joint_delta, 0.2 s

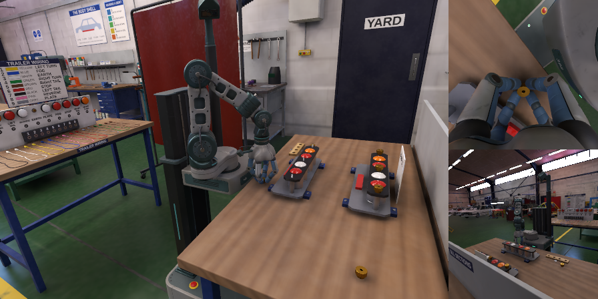R joints 87 -122 -5 141 0 44 -59, 262 -29 21, 0 0 -100, -8 100 0, 20, tips 0 -19 156, 19 0 156, 0 20 156, -20 0 156. Torso joints 537. Base. Camera 625 -943 524, -48 81 -35, 87 48 -7

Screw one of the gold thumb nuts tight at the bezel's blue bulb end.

R500500493497500509500485t500511494i482500489m500480489r519500489 B500500500
